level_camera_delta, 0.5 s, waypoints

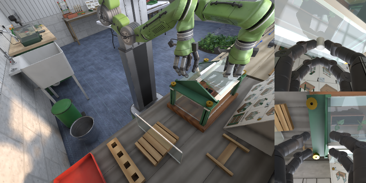R 170 369 490, 10 99 -14, 79 1 62, 34, tips 18 -25 147, 18 24 147, -18 24 147, -18 -25 147. L 366 402 481, 10 97 20, 41 -23 88, 10, tips 18 13 146, 18 -13 146, -18 -5 145, -18 5 145. Base. Camera 661, -11 68 73, 99 17 0

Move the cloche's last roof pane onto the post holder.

R581523593474501478501t500500500i500500500m500500500r500500500 L608472593485500488490t500484492i500524489m500521488r500479488 B500500500
